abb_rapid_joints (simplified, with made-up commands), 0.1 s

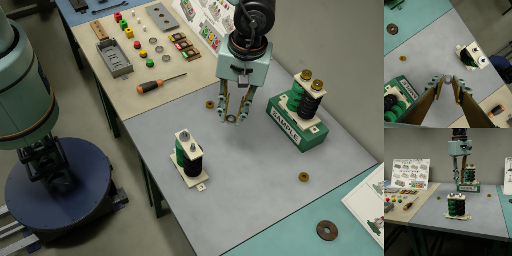R joints 43 43 105 -5 34 -85, 566 -523 182, -6 0 -100, -72 69 4, 30. Torso joints 227. Camera 159 -1014 970, 29 52 -81, 87 -49 0
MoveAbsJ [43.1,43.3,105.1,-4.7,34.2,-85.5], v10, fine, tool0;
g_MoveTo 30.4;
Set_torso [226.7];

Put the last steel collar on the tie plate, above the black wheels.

MoveAbsJ [44.4,41.8,106.2,-6.5,35.9,-95.3], v200, fine, tool0;
g_MoveTo 22.1;
